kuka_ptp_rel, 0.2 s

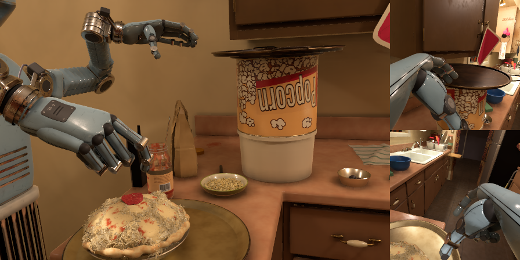R joints 107 89 -102 137 46 -41 113, 489 -113 1150, 0 49 -87, 100 -3 -1, 42, tips 16 43 128, 16 135 127, 7 69 82, -9 63 71, -21 61 63. L joints -3 84 52 144 52 -90 103, 415 367 1340, 68 -28 -67, -60 -74 -30, 108, tips 16 -23 126, 25 -155 127, 7 -155 127, -11 -156 122, -28 -156 103. Torso joints 454. Camera 797 -600 1332, -32 92 -23, 95 32 -5

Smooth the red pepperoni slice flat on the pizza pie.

R: PTP_REL {A1 -1.36, A2 4.58, A3 -0.57, A4 -1.58, A5 1.59, A6 6.97, A7 -3.82}
R: GRIP(42.5)
